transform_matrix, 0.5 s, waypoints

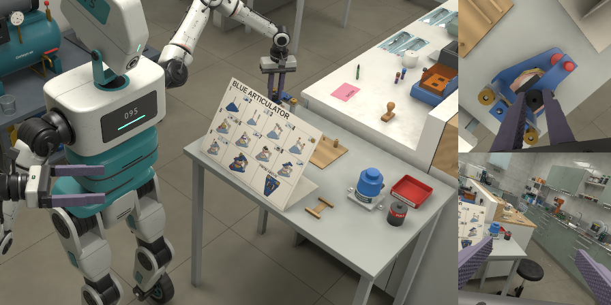R 340 -254 1247, 59 80 -7, 79 -56 23, 128. L 146 693 967, 0 1 -100, -59 -81 -1, 25. Base. Camera 1234 -819 2218, -50 58 -64, 73 68 5
right matrix: -0.143 0.794 0.590 0.340 0.190 -0.563 0.804 -0.254 0.971 0.227 -0.070 1.247; gripper: 0.128
left matrix: 0.806 -0.591 0.002 0.146 -0.591 -0.806 0.007 0.693 -0.002 -0.007 -1.000 0.967; gripper: 0.025
base: 0.000 0.000 0.000

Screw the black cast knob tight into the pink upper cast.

left matrix: 0.607 -0.795 0.005 0.146 -0.795 -0.607 0.007 0.693 -0.003 -0.008 -1.000 0.962; gripper: 0.000
